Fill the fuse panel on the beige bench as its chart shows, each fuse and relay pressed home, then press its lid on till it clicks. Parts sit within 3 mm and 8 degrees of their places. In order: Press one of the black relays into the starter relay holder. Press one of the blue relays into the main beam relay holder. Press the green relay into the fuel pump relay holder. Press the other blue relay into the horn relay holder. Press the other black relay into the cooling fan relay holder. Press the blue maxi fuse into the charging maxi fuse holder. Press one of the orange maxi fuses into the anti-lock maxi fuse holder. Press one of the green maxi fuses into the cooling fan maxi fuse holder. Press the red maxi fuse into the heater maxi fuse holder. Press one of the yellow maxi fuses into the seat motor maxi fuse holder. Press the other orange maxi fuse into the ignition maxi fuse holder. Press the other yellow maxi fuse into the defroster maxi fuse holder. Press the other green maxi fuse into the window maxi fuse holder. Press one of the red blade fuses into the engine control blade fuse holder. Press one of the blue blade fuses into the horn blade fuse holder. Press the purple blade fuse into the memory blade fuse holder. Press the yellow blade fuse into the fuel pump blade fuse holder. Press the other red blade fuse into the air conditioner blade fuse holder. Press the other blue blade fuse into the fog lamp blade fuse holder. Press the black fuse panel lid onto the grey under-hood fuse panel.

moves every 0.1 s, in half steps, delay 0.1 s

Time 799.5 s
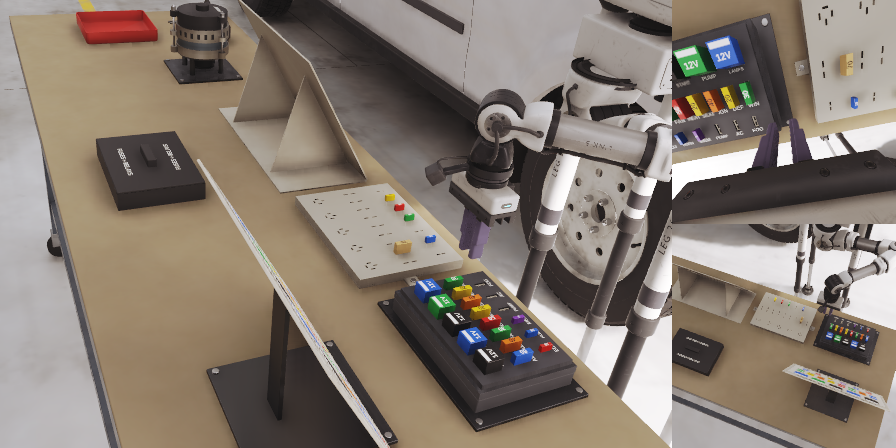C532 R564657500500600500459500591017e651601471

R458500598e413484488
R458500598
R460500599
R461500597
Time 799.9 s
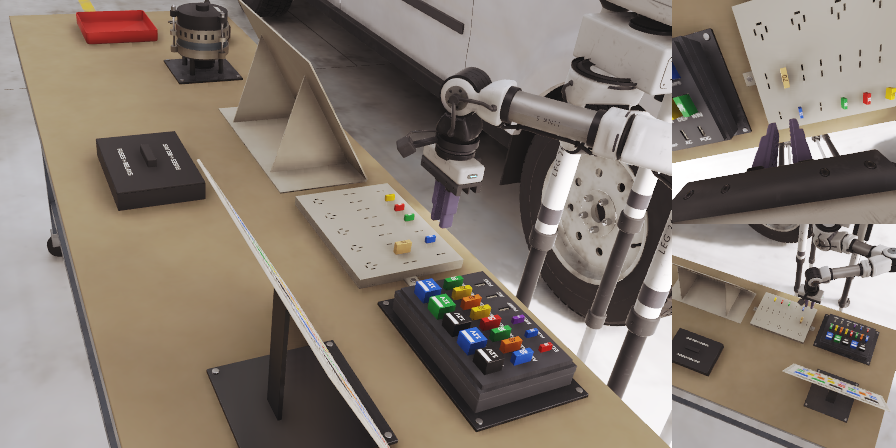C532 R556657519500600500459500591017e631596470

R461500597
R460502599e385502517
R459508596e382522519
R462520590e390516528
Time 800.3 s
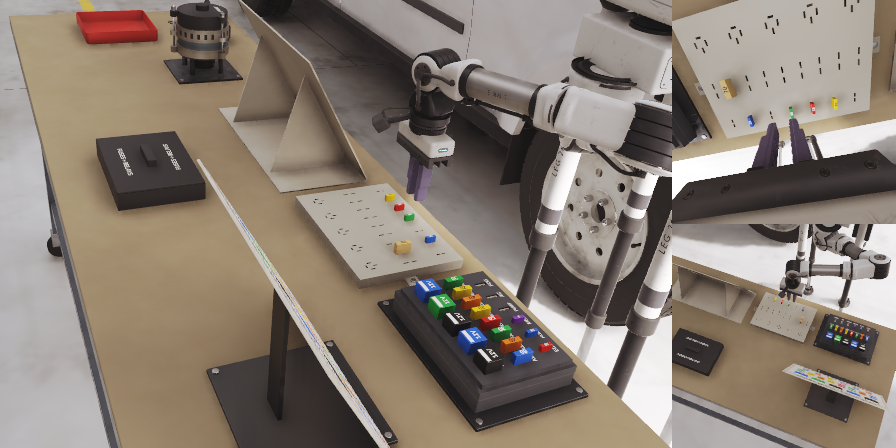C532 R548657540500600500459500591017e606595474

R467532580e405506534
R478538554500500500500e436508523
R491538527
R496524507
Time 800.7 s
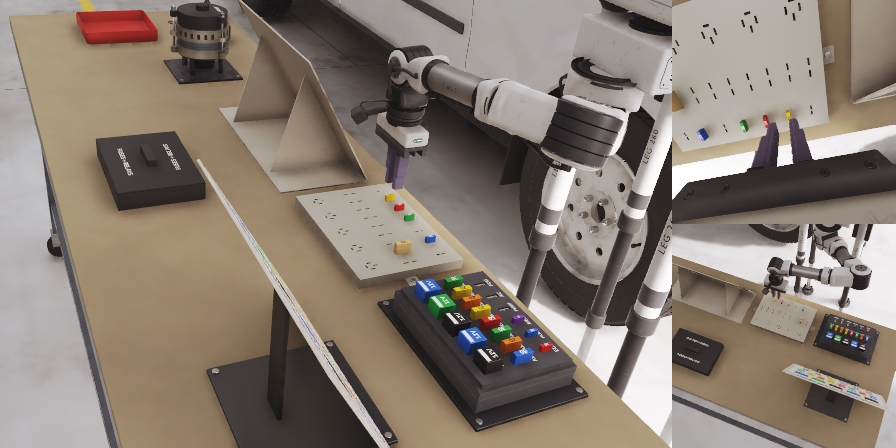C532 R542665555501600500459500591017e590597479

hold
hold
R500500500
R500502500
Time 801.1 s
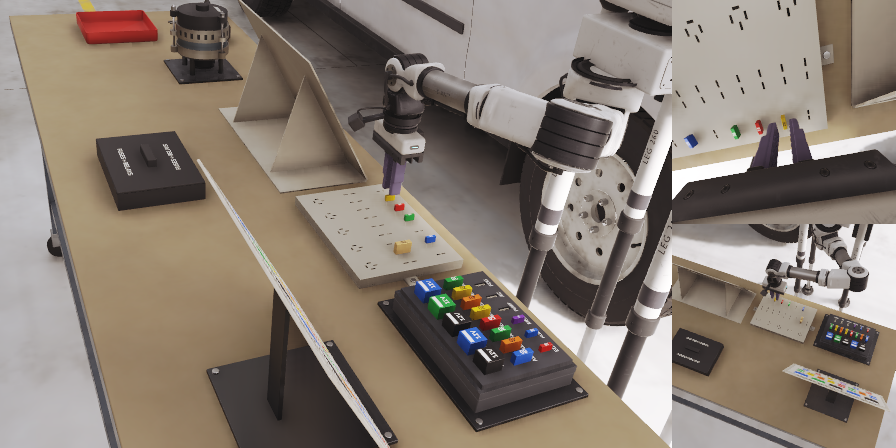C532 R541666555500600500459500591017e590597479

R500510500
R500520500500502500500
R500520500
R500514500
